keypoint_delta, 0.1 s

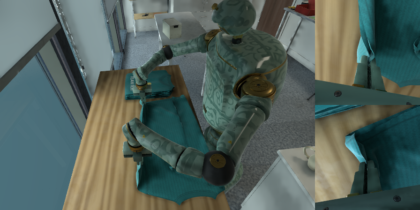R -120 756 856, 0 100 0, 100 0 5, 3. L -105 694 398, -3 100 -1, 100 3 4, 3. Base. Camera 1617, -3 68 74, 100 4 0

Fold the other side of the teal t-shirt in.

R501500502495499499504499499 L502499502503499500494499499 B476472533
